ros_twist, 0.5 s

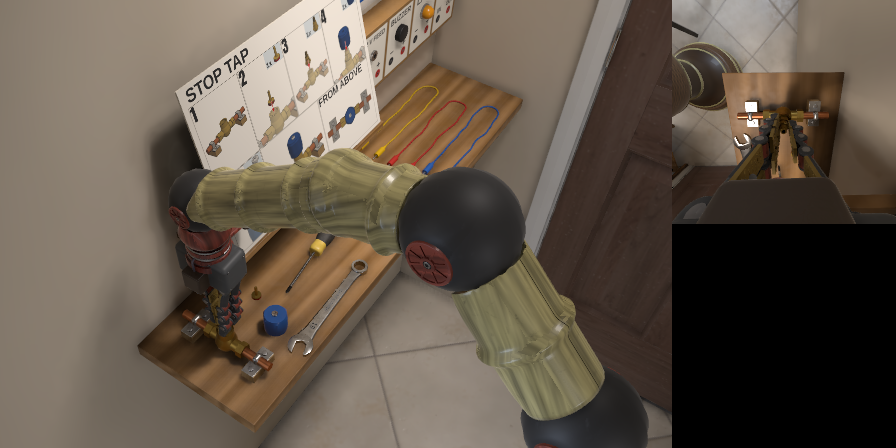R 597 -180 94, 1 -4 -100, 98 -18 1, 14. Camera 206 371 1040, 23 -63 -74, -93 -37 3

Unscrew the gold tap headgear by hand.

twist: {linear: {x: 0.000, y: -0.001, z: 0.000}, angular: {x: 0.00, y: 0.00, z: 0.00}}
gripper: {position: 0.029}
